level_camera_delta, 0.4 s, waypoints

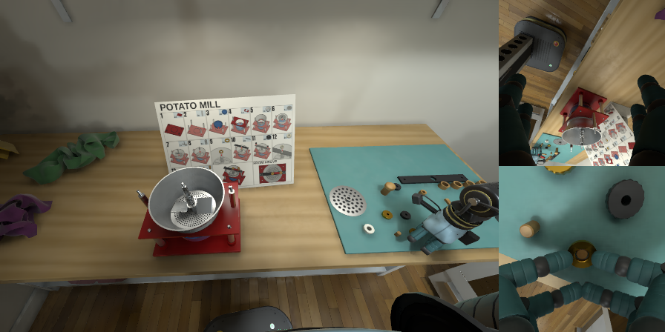R 487 560 206, 0 100 0, 85 0 53, 15, tips 18 -15 108, 19 16 108, -19 6 108, -19 -6 108. L -498 249 38, 20 97 12, -51 0 86, 112, tips 19 66 131, 19 -66 131, -19 -66 131, -19 66 131. Base. Camera 1411, 0 76 65, 100 0 0

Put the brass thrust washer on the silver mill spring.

R482428503500499500485t500505498i500493497m500494497r500507496 L500500500500500500500 B500500500
